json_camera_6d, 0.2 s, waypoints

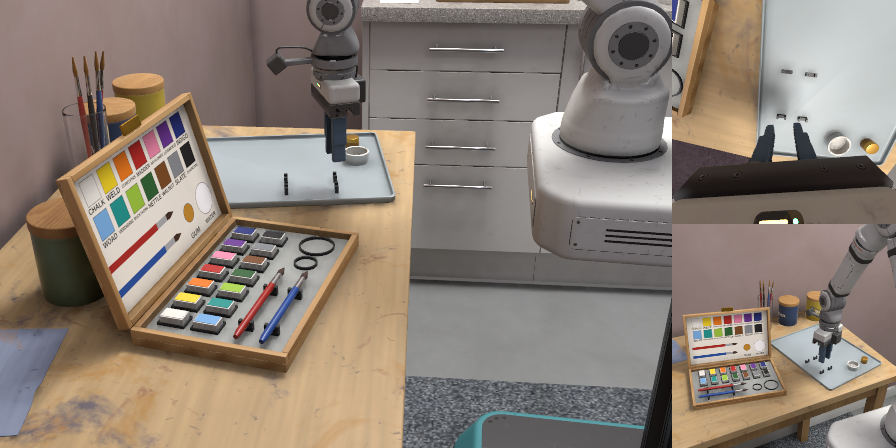R -1 -116 1285, 1 89 46, -27 -44 86, 26. Base. Camera 562, -1 -89 -46
{"arm": {"position": [-0.001, -0.116, 1.285], "rotation": [-0.962, 0.136, -0.236, -0.272, -0.436, 0.857], "gripper": 0.026}, "base": [0.000, 0.000, 0.000]}

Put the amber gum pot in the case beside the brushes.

{"arm": {"position": [0.009, -0.147, 1.345], "rotation": [-0.997, 0.052, -0.062, -0.079, -0.460, 0.884], "gripper": 0.026}, "base": [0.000, 0.000, 0.000]}
